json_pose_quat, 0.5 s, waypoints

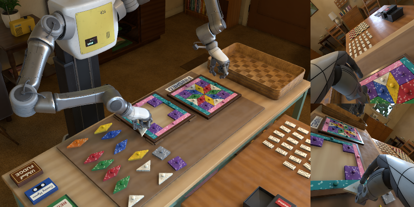R 572 -117 67, -6 11 -99, 55 83 6, 0, tips 18 39 123, 19 62 124, 7 47 73, -11 45 65. L 616 369 142, 0 0 -100, -100 -9 0, 11, tips 17 -32 122, 18 -70 124, 7 -47 80, -11 -44 71. Base. Camera 1460 -905 1092, -57 56 -60, 70 71 0
{"right": {"position": [0.572, -0.117, 0.067], "rotation": [0.046, -0.286, -0.956, -0.045], "gripper": 0.000, "thumb": [0.018, 0.039, 0.123], "index": [0.019, 0.062, 0.124], "middle": [0.007, 0.047, 0.073], "ring": [-0.011, 0.045, 0.065]}, "left": {"position": [0.616, 0.369, 0.142], "rotation": [0.001, 0.737, -0.676, 0.002], "gripper": 0.011, "thumb": [0.017, -0.032, 0.122], "index": [0.018, -0.070, 0.124], "middle": [0.007, -0.047, 0.080], "ring": [-0.011, -0.044, 0.071]}, "base": [0.000, 0.000, 0.000]}

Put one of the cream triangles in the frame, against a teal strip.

{"right": {"position": [0.512, -0.062, 0.061], "rotation": [0.061, -0.111, -0.991, -0.037], "thumb": [0.019, 0.043, 0.122], "index": [0.020, 0.058, 0.123]}, "left": {"ring": [-0.011, -0.044, 0.070]}}
